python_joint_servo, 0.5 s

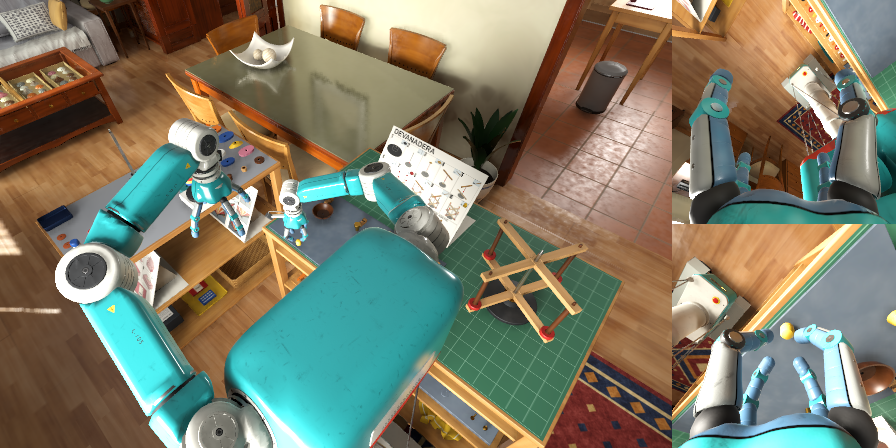R joints 57 45 -71 72 -105 72 -52, 527 -298 69, 1 0 -100, -1 -100 0, 36, tips 0 -24 123, 24 0 123, 0 25 123, -25 0 123. L joints 111 25 -64 75 -71 105 -12, 419 -12 490, 1 0 -100, 0 -100 0, 126, tips 0 73 123, 73 0 123, 0 -73 123, -73 0 123. Torso joints 556. Base. Camera -184 231 1133, 45 -47 -76, -74 -68 -2
right.servo_j([1.000, 0.793, -1.231, 1.254, -1.831, 1.255, -0.905])
right.gripper.move(0.036)
right.move_thumb(0.000, -0.024, 0.123)
right.move_index(0.024, 0.000, 0.123)
right.move_middle(0.000, 0.025, 0.123)
right.move_ring(-0.025, 0.000, 0.123)
left.servo_j([1.941, 0.434, -1.122, 1.314, -1.241, 1.827, -0.208])
left.gripper.move(0.126)
left.move_thumb(0.000, 0.073, 0.123)
left.move_index(0.073, 0.000, 0.123)
left.move_middle(0.000, -0.073, 0.123)
left.move_ring(-0.073, 0.000, 0.123)
torso.move(0.556)
base.move(0.000, 0.000, 0.000)

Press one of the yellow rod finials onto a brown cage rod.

right.servo_j([0.973, 0.734, -1.245, 1.143, -1.842, 1.201, -0.960])
right.move_thumb(0.000, -0.024, 0.124)
right.move_index(0.025, 0.000, 0.123)
